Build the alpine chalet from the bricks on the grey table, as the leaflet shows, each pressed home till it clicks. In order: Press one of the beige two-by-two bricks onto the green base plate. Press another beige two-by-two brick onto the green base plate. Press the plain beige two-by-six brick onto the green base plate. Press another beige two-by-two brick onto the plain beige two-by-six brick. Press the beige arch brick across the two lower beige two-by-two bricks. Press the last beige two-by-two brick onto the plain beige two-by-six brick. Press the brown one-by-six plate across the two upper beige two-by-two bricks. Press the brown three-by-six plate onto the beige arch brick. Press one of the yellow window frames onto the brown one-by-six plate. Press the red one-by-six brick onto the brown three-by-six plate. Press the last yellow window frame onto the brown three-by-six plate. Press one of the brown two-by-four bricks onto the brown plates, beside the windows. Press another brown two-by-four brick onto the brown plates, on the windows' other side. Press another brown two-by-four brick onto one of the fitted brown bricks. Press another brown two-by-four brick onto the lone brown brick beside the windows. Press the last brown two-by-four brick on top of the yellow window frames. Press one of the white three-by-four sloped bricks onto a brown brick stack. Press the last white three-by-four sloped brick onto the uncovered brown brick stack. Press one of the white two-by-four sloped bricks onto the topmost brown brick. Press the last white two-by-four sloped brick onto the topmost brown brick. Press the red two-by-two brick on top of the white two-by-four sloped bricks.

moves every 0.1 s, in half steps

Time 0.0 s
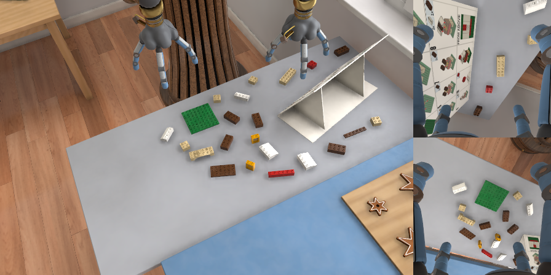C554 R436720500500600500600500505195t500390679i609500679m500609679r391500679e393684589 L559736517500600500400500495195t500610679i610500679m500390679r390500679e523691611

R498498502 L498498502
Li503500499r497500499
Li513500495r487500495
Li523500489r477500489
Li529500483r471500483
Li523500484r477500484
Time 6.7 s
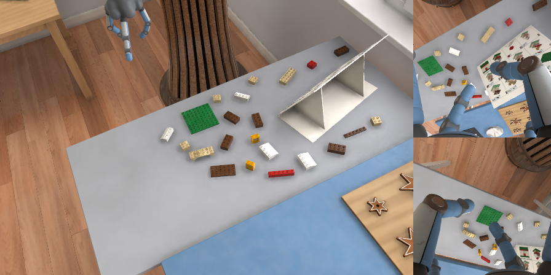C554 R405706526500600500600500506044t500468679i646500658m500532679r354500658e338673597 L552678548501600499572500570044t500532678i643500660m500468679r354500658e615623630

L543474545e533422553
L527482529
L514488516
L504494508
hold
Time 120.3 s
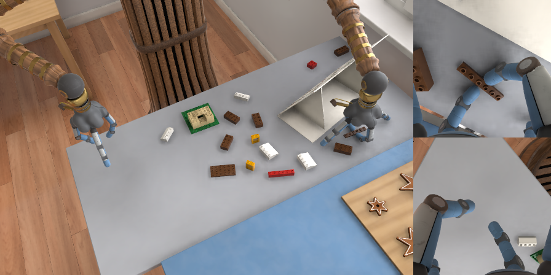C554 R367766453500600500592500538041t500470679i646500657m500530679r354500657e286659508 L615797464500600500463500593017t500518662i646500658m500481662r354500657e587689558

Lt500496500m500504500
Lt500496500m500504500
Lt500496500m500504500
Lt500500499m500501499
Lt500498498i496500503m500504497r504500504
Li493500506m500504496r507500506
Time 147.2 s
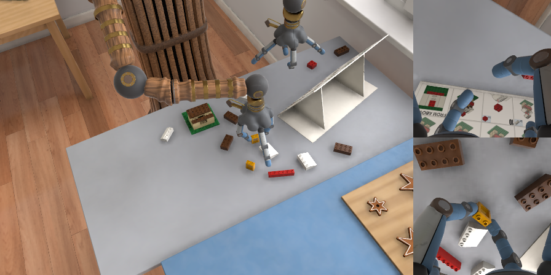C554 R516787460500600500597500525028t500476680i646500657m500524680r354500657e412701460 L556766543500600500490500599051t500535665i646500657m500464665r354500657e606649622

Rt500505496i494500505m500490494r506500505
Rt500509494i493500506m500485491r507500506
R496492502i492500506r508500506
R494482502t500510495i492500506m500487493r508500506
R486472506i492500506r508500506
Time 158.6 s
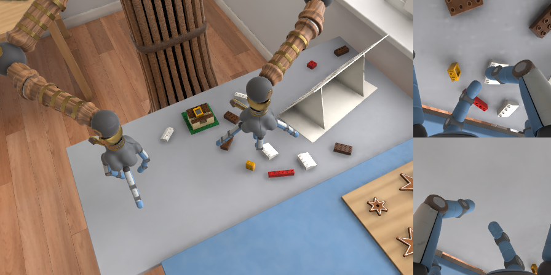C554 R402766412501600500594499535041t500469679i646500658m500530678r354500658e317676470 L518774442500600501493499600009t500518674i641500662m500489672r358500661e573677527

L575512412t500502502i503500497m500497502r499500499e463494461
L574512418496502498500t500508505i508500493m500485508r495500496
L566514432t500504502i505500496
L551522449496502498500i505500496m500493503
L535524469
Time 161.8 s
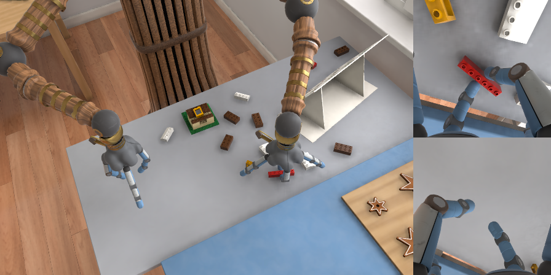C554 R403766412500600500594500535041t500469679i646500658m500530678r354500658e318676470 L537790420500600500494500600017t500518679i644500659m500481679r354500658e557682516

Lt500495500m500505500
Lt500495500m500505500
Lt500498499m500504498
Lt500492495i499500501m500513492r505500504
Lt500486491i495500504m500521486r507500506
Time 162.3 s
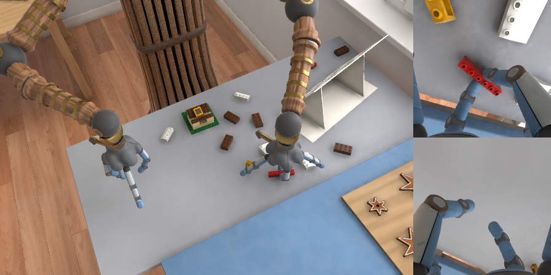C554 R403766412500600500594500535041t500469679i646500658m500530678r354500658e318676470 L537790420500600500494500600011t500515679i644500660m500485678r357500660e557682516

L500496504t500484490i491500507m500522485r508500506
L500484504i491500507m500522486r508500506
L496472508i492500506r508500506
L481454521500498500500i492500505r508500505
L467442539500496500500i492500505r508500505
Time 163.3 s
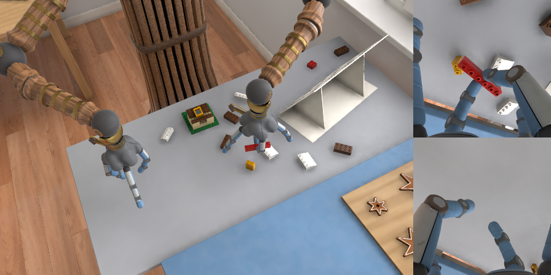C554 R403766412501600500594500535041t500469679i646500658m500530678r354500658e317676470 L514773443501600499484501599009t500514678i624500674m500485678r381500676e572677526

L416480586502490502500i497500501r504500502e506512514
L418480586502490502500e502514510
L416480586502492502500i495500502e496514504
L416480586502492500500i495500502e490516500
L416480586502490500500e484520496
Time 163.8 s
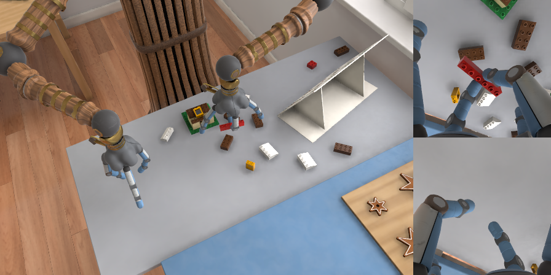C554 R403766412500600500594500535041t500469679i646500658m500530678r354500658e318676470 L491768465501600499475501597009t500514678i617500676m500485678r384500677e573680530

L418480584502490502500e480522493
L418482584502490502500e476522489
L418486586502490500500e468526487
L418494586502490500500e462532485
L420508580502492500500e458538487
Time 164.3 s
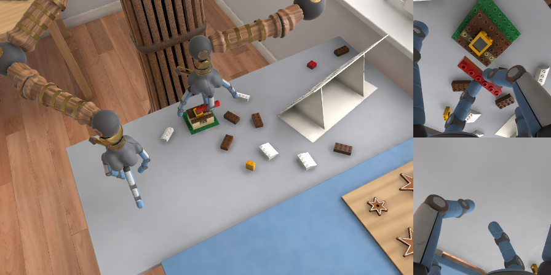C554 R403766412500600500594500535041t500469679i646500658m500530678r354500658e318676470 L469765488500600499466501594009t500514678i617500676m500485678r384500677e566687527

L428524572502492500500e458542491
L446536557
L465542539500498502500
L481536523500498502500
L492524512
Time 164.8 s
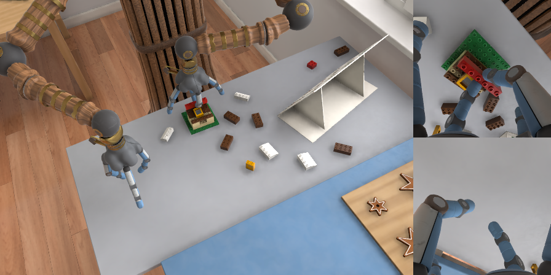C554 R403766412500600500594500535041t500469679i646500658m500530678r354500658e318676470 L458774499500600500462500593009t500514678i617500676m500485678r384500677e558697527

hold
L500502504
hold
hold
L502506502504500502500
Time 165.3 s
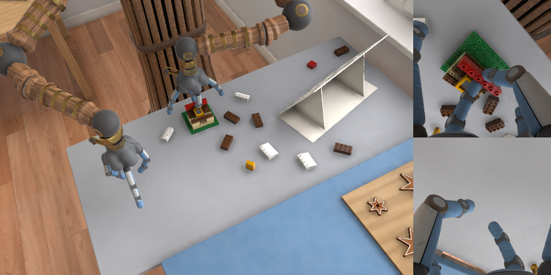C554 R403766412500600500594500535041t500469679i646500658m500530678r354500658e318676470 L457775499500600500462500593009t500514678i617500676m500485678r384500677e557698528

L502512502506500502500t500484490i499500501m500521487
L502512502
L502510502
L502516502
L502518502
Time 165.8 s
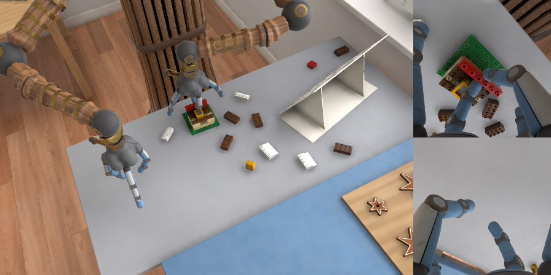C554 R403766412500600500594500535041t500469679i646500658m500530678r354500658e318676470 L457778499499600502462497593009t500516679i616500677m500487677r384500677e557699529

L504520502m500518490e498502500
R502498502 L504522500
L504520500t500482490m500518490
hold
L502514502
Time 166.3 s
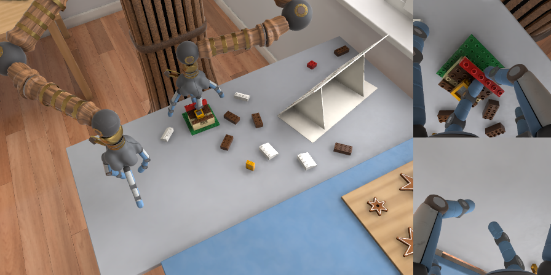C554 R403766412501600500594500535041t500469679i646500658m500530678r354500658e318676470 L457778499499600502462498593009t500519680i616500677m500490674r384500677e557699528

L502508502
L502504502
L502500502
hold
hold
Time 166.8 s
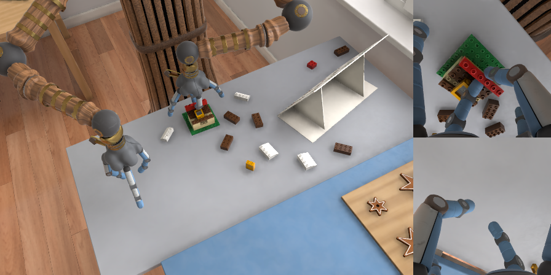C554 R403766412501600500594500535041t500469679i646500658m500530678r354500658e318676470 L457778499499600503462497593009t500518680i616500677m500490675r384500677e557699528

hold
L502492502
L502480502
L502466502m500520487
L502458504e504482488
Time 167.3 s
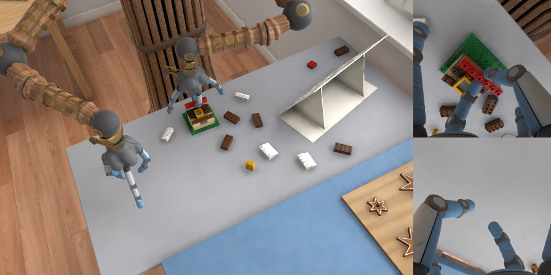C554 R403766412500600500594500535041t500469679i646500658m500530678r354500658e318676470 L458773499499600503462497593009t500517679i616500677m500488677r384500677e558698528

L500464502t500484491m500522486e502482488
L500474502
L500488504502500500500
hold
hold
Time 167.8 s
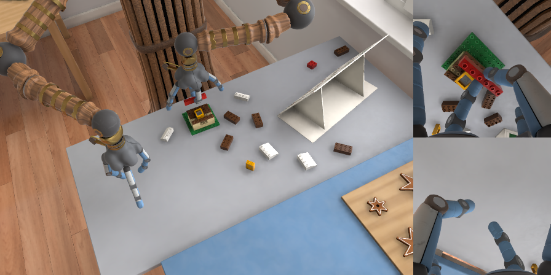C554 R403766412500600500594500535041t500469679i646500658m500530678r354500658e318676470 L457768499499600503462497593009t500517680i616500677m500488677r384500677e558695526

hold
Lm500522485
hold
L500500500
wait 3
Rt500487499i501500499m500508499r495500495 Lt500484491m500523484
Ri485500512
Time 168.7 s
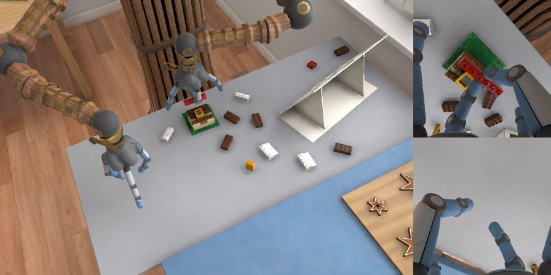C554 R403766412500600500594500535051t500462679i646500658m500533678r353500656e318676470 L457768499499600503462497593009t500517680i616500677m500488676r384500677e558695526

Rt500486500i485500512m500509500r495500495
Ri485500511m500511501r495500495
Ri484500510m500510501
Rt500499500i483500509m500507501
Ri483500509
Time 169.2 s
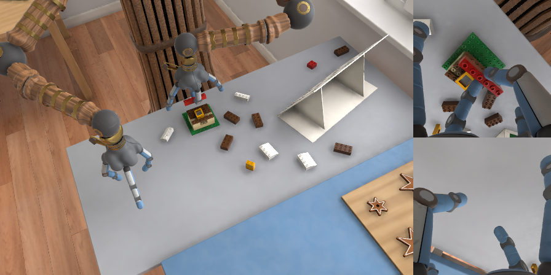C554 R403766412500600500594500535074t500453679i619500676m500546679r347500651e318676470 L457768499499600503462497593009t500517680i616500677m500488676r384500677e558695526

Ri483500508
Ri482500507
Ri482500506 Lt500485492
Ri482500505
Ri482500504 Lm500524483
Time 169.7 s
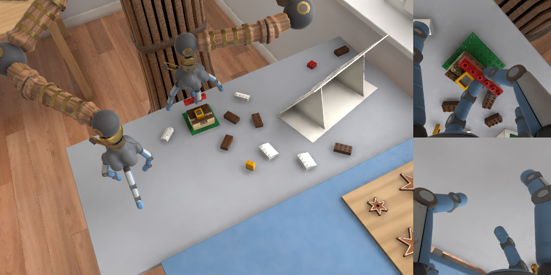C554 R403766412500600500594500535075t500453679i593500686m500547679r347500651e318676470 L457768499499600503462497593009t500518680i616500677m500489676r384500677e558695526

Ri481500503
Ri481500502r509500509
Ri481500501r514500513
Ri481500500r514500513
Ri481500499r515500512
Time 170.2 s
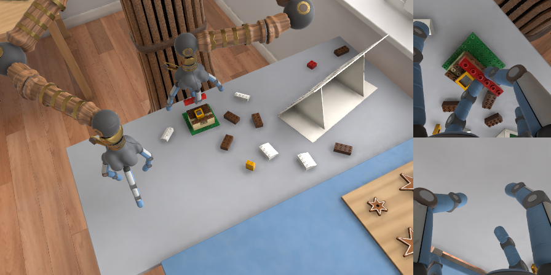C554 R403766412500600500594500535075t500453679i563500688m500547679r361500663e318676470 L457768499499600503462497593009t500518680i616500677m500489676r384500677e558695526

Ri482500498r516500511
Ri482500497r516500511
Ri482500496r517500510
Ri482500496r517500509
Ri483500495r517500508
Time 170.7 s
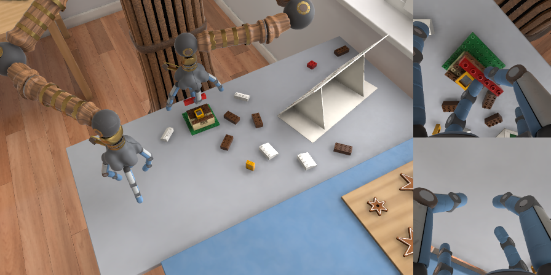C554 R403766412500600500594500535075t500453679i536500683m500547679r390500681e318676470 L457768499499600503462497593009t500518680i616500677m500489676r384500677e558695526

Ri483500494r518500507
Ri483500493r518500506
Ri484500492r518500505
Ri484500492r519500504
Ri485500491r519500503
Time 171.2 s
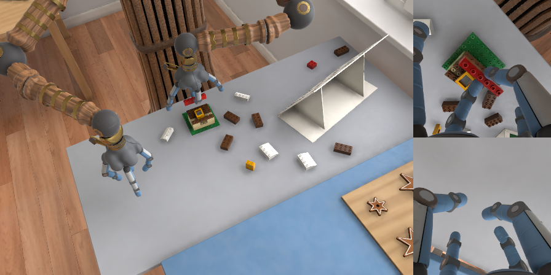C554 R403766412500600500594500535075t500453679i510500672m500547679r422500691e318676470 L457768499499600503462497593009t500518680i616500677m500489676r384500677e558695526

Ri486500490r519500502
Ri486500490r519500501
Ri487500489r519500500
Ri487500488r519500499
Ri488500488r519500498 Lt500485492m500524483
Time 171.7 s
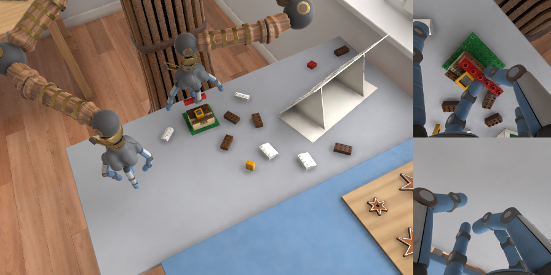C554 R403766412500600500594500535075t500453679i490500655m500547679r456500692e318676470 L457768499499600503462497593009t500518680i616500677m500489676r384500677e558695526

Ri489500487r519500497
Ri490500487r519500496
R502498504i490500486r513500497 L502498504
R508498512498500500500i491500486 L512494504
R517498527494502500500 L526492505
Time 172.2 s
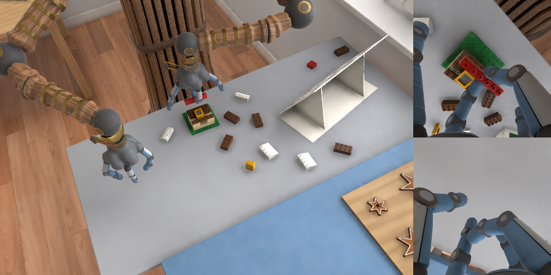C554 R404766413501600499594500535075t500453679i481500644m500547679r472500689e318676470 L459768499499600503462497593009t500518681i616500677m500490675r384500677e559695527

R531500547490502498500i492500486r508500498 L548492507
R544502567484500496500i492500487 L572492510498500500500e557478538
R558502584480500493500i493500487 L594494509e575468550
R565502596478500491500i493500487 L608494509e580466564
R567504600478500491500i493500487 L612494511e578464572
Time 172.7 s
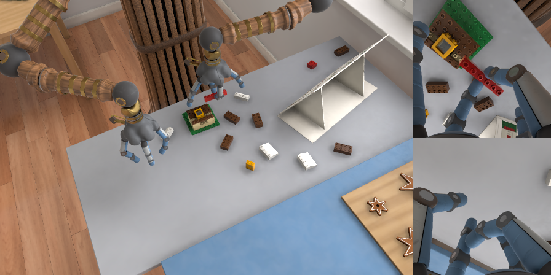C554 R418767433506598482594500534075t500453679i479500638m500547679r472500689e315684477 L482766501499600502462498593009t500518681i616500677m500490675r384500677e576689539

R567504600478500491500i493500487 L612494511500500498500e572460572
R567506600478502493500i493500487 L612496511e568460576
R567506598476502493500i494500487 L612496511e562458578
R567504598476500491500i494500487 L612496511e556456580
R567504600478500491500i494500487 L612494509498498498500e550456579
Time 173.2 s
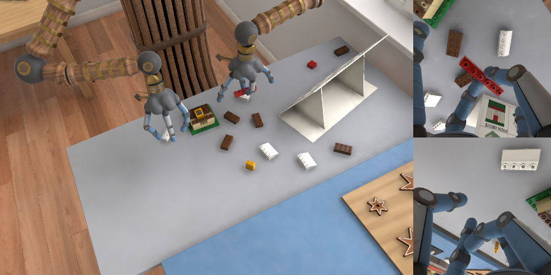C554 R437768459513591461594500533075t500453679i478500632m500547679r472500689e322699483 L513765503499600501462498593009t500518681i616500677m500490675r384500677e594678561

R567506600478500491500i495500488 L612494511e544456579
R567506598476500493500i495500488 L612496511e538456577
R563506594478500493500i495500488 L606496509e530460569
R559506590480500493500i496500488 L596496509500500498500e524466561
R550506573482502493500i496500489r509500497 L580494506e517472548
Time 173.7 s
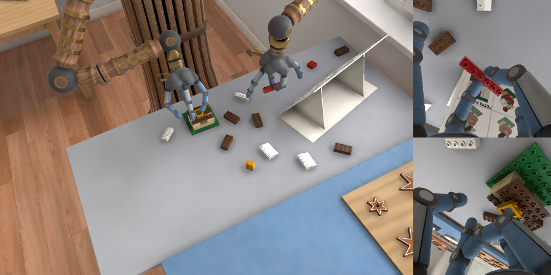C554 R454769484519581444595500533075t500453679i477500623m500547679r473500689e342717486 L541764506500600501462499593009t500518681i616500677m500490675r384500677e604667582

R538506557486502494500i497500489 L562496506e511480536
R523506539490500496500r509500497 L540496503e507486522
R511506522r511500496 L522498503e506492514
R506502512r511500496 L508498500498500498500e502496504
Rr509500496
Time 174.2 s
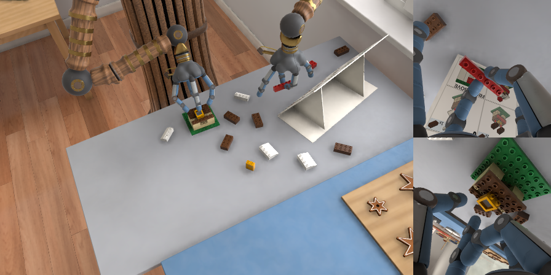C554 R460770491521577439595500532075t500453679i476500615m500547679r484500685e352725489 L549764506500600500462500593009t500518681i616500677m500490675r384500677e605663589

Rr508500496
Rr508500496 L498498502500500500500m499524482
Rr508500496
Rr508500495
Rr508500495
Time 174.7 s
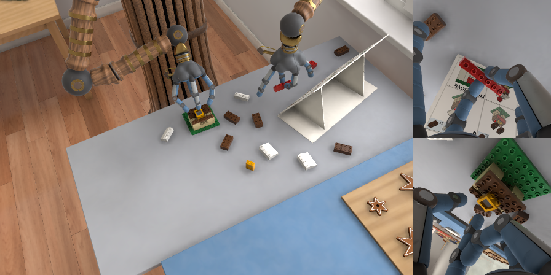C554 R460770491521577439595500532075t500453679i476500615m500547679r493500680e352725489 L549764506500600500462500593009t500519681i616500677m499491675r384500677e605663589

R496500500r508500495 L496496500m500523484
R494500498498500500500r508500494 L494496500
Rr508500494
Rr508500494
R498500500r508500494
Rr508500494
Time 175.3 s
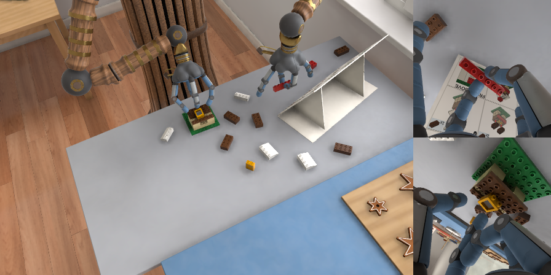C554 R459771490521576439595500532075t500453679i476500615m500547679r502500672e351724489 L549764506500600500462500593009t500519681i616500677m499491675r384500677e605663589

Rr504500495
Rr507500494 L498498500
Rr507500494
Rr507500493
Lm501522484
Rr506500493
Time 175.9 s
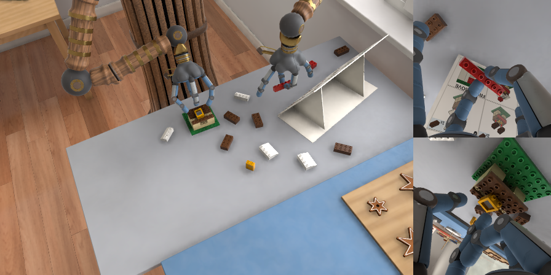C554 R459771490521576439595500532075t500453679i476500615m500547679r509500664e351724489 L549764506500600500462500593009t500519681i616500677m500491675r384500677e605663588

Rr506500493
Rr506500493
Rr506500493
Rr505500493
Rr505500493
Rr505500493
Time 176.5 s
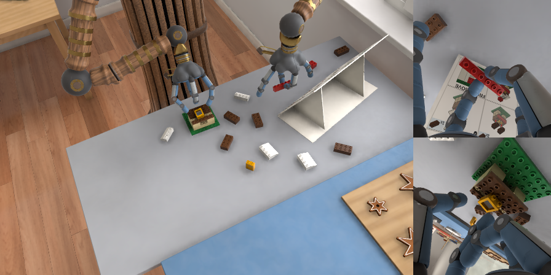C554 R459771490521576439595500532075t500453679i476500614m500547679r514500655e351724489 L549764506500600500462500593009t500519681i616500677m500491675r384500677e605663588

Rr505500493
R498502502r505500492
R498512502500498500500r505500492
R498522502500496500500r504500492
R498530502500496500500r505500492
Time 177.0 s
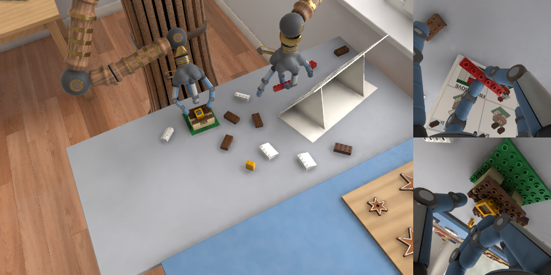C554 R459774490521576439594501534075t500453679i475500613m500547679r516500648e351724488 L549764506500600500462500593009t500519681i616500677m500491675r384500677e605663588

R498530504
R498524504r504500494
R498514502502498498500
hold
Rm501501500
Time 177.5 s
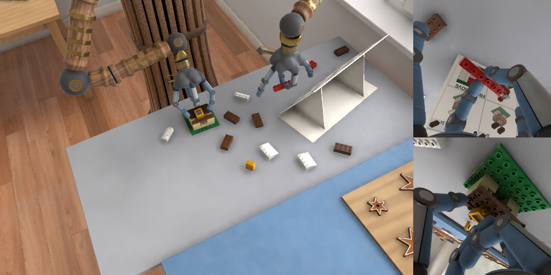C554 R459779491523577440594500535075t500453679i475500612m500547679r516500647e350723488 L549764506500600500462500593009t500519681i616500677m500491675r384500677e605663588

Rm502501500
hold
Rt500509504m501493502
hold
Rt500512502m500493502
Rt500517498m500493501
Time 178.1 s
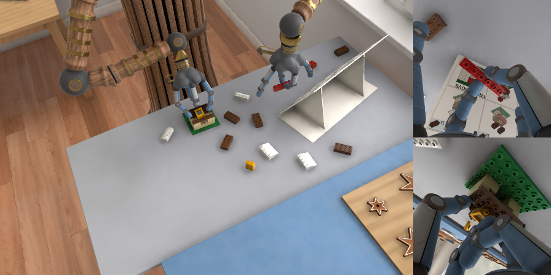C554 R459779491523577440594500535059t500463683i475500612m500542681r516500647e350723488 L549764506500600500462500593009t500519681i616500677m500491675r384500677e605663588

Rt500519496m501493501
Rt500521493m500493501 Lt500483491m501521485
Rt500523490m501493501
Rt500514492m502492500
Rt500496500m503491499
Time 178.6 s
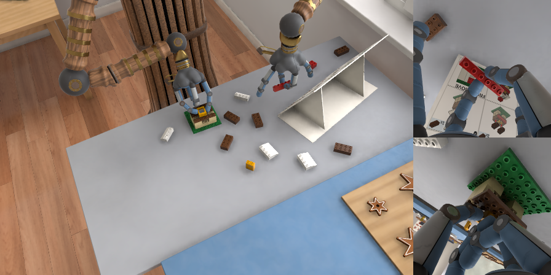C554 R459779491523577440594499535027t500490674i475500612m499536684r516500647e350723488 L549764506500600500462500593009t500519681i616500677m500491675r384500677e605663588

Rt500487503
hold
Rt500487502
Rt500495500m501496499
Rt500504497m502495499
